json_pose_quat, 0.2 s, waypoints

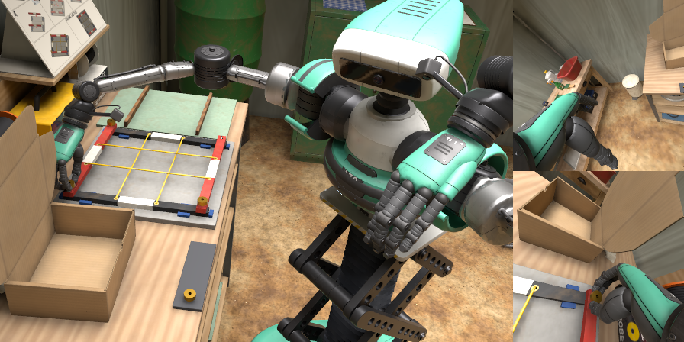R 602 -457 921, 0 -1 -100, 86 50 -1, 17, tips 15 31 124, 24 62 126, 6 64 126, -10 40 66, -21 39 59. L 413 323 1268, 0 0 -100, -100 0 0, 96, tips 15 12 123, 21 -106 124, 4 -106 125, -13 -107 122, -28 -104 102. Base. Camera 934 633 1701, -54 -64 -55, -80 59 9
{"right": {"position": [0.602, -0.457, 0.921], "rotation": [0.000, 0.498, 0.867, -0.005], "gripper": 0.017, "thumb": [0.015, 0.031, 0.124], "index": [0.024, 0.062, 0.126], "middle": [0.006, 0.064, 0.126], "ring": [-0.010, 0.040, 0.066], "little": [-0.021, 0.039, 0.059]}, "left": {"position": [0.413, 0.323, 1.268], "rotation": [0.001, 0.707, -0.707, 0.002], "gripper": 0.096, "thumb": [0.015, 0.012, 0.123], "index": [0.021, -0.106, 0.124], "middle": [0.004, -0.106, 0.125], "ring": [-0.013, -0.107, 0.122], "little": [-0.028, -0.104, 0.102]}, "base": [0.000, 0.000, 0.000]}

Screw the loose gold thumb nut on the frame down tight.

{"right": {"position": [0.601, -0.457, 0.922], "rotation": [0.000, 0.644, 0.765, 0.000], "gripper": 0.001, "thumb": [0.017, 0.050, 0.117], "index": [0.022, 0.051, 0.122], "middle": [0.005, 0.052, 0.120], "ring": [-0.010, 0.040, 0.063], "little": [-0.020, 0.039, 0.056]}}
